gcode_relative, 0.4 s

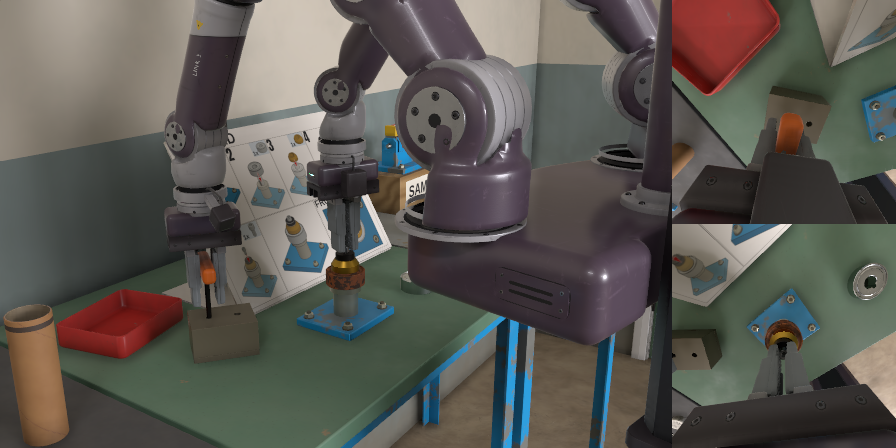R 381 59 126, -1 -1 -100, -27 -96 1, 11. L 434 266 85, 0 0 -100, -41 -91 0, 22. Base. Camera -374 733 456, 72 -63 -29, -66 -75 -2

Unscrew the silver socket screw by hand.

T1 G91 G1 X0.0 Y-0.4 Z0.2 A0.0 B-0.2 C33.5 S7.0
T2 G91 G1 X0.0 Y0.0 Z0.0 A0.0 B0.0 C0.0 S0.0
